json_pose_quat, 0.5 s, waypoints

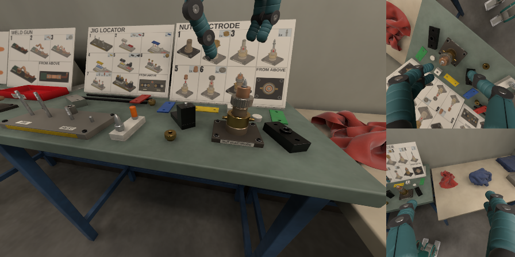R 289 -308 374, 79 18 -59, 23 -97 2, 126, tips 0 -75 146, 12 74 147, -12 74 147. L 406 149 195, 30 -7 -95, -81 51 -29, 64, tips 0 41 146, 12 -40 147, -12 -40 147. Base. Head 37 31. Camera 180 54 182, 68 52 -52, 61 -80 0
{"right": {"position": [0.289, -0.308, 0.374], "rotation": [0.044, -0.884, -0.109, -0.452], "gripper": 0.126, "thumb": [0.000, -0.075, 0.146], "index": [0.012, 0.074, 0.147], "middle": [-0.012, 0.074, 0.147]}, "left": {"position": [0.406, 0.149, 0.195], "rotation": [0.116, -0.485, 0.861, -0.105], "gripper": 0.064, "thumb": [0.000, 0.041, 0.146], "index": [0.012, -0.040, 0.147], "middle": [-0.012, -0.040, 0.147]}, "base": [0.000, 0.000, 0.000], "head": [0.650, 0.550]}

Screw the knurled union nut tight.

{"done": true}
